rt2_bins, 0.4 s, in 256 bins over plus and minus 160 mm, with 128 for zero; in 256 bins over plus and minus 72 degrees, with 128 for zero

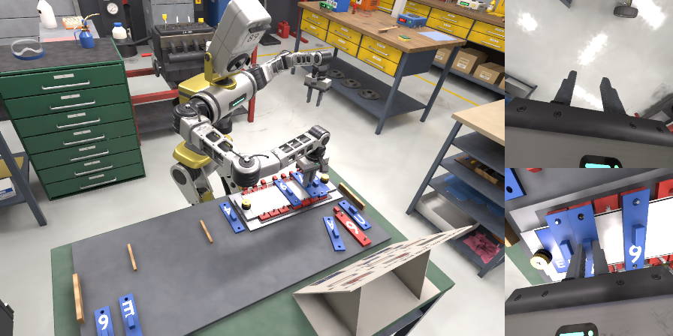R 461 -25 78, 1 0 -100, -50 -86 0, 13. L 276 399 184, 0 0 -100, -100 10 0, 40. Base. Camera 712 -917 860, -38 68 -63, 84 53 7

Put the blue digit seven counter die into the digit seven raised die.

0 128 128 118 128 128 128 254 128 128 128 128 128 128 162 128 128 128
